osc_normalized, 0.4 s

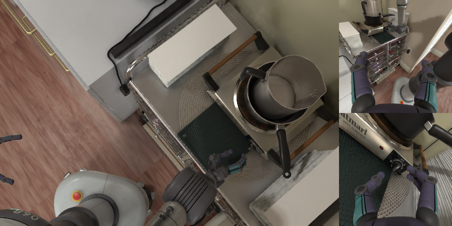R 341 -424 804, 74 -59 -33, -24 -69 69, 36, tips 0 -24 96, 8 23 97, -8 23 97. L 209 95 984, 11 -93 -34, -99 -13 2, 83, tips 0 50 96, 8 -49 97, -8 -49 97. Camera 267 -242 1741, 16 3 -99, 22 -98 1

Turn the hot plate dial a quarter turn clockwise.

[-0.043, -0.078, -0.078, -0.029, -0.019, 0.016, 0.13, 0.000, 0.000, 0.000, 0.000, 0.000, 0.000, 0.000, 0.000, 0.000, 0.000, 0.000, 0.000, 0.000, 0.000, 0.000, -1.00, 0.000, 0.000, 0.000, 0.000, 0.000, 0.000, 0.000, 0.000, 0.000]
